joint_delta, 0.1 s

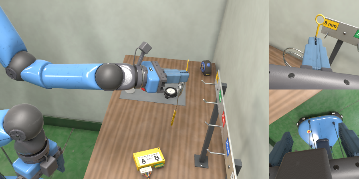R joints -28 21 90 0 -111 28, 500 8 181, 0 0 -100, 0 -100 0, 94. L joints 6 17 89 -58 -42 -124, 700 413 334, 74 66 -14, 66 -75 0, 2. Torso joints 787. Camera 870 -214 799, -36 68 -63, 88 48 2

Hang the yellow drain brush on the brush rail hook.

L500500500500500500498
